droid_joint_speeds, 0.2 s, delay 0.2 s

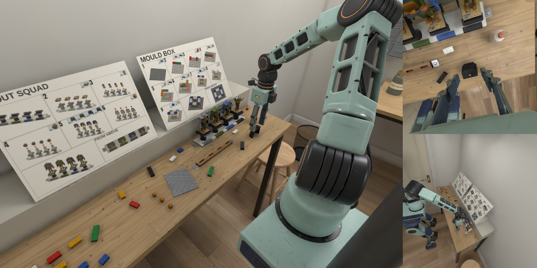R joints 69 43 40 100 -34 50 -19, 420 -325 71, 0 1 -100, 9 -100 -1, 62. Torso joints 385. Base. Camera -35 394 635, 60 -51 -61, -64 -77 1

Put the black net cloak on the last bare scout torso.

[-0.02, 0.03, -0.03, 0.01, -0.02, -0.04, 0.02, 0.55, 0.000, 0.000, 0.000, 0.00]
